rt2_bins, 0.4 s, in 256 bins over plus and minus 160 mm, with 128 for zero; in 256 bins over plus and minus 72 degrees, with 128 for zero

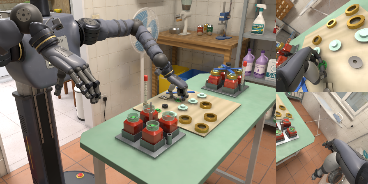R 490 -225 287, 1 0 -100, 94 34 0, 96, tips 15 -12 123, 21 106 124, 4 106 125, -13 107 122, -28 104 102. L 469 427 11, 0 0 -100, -97 -26 0, 2, tips 18 -33 106, 18 -58 108, 7 -43 70, -10 -40 62, -21 -40 56. Base. Camera 990 -634 557, -54 74 -39, 81 59 -1

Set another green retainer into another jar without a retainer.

0 128 128 128 128 128 128 0 128 128 128 128 128 128 128 128 128 128 128 128 128 128 128 135 109 174 128 128 128 255 128 128 128 128 128 128 128 128 126 128 128 126 128 128 127 128 128 128
